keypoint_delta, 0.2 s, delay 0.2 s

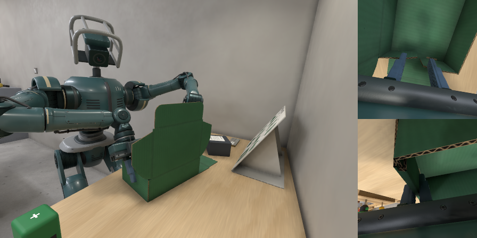R -122 313 478, 37 84 -39, 70 2 71, 9. L 41 279 642, -12 98 -14, -71 1 70, 44. Base. Camera 360, 1 22 97, 100 -6 0

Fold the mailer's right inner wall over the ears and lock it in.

R502518500499501503493502497 L502504499496500504502501498 B500500500
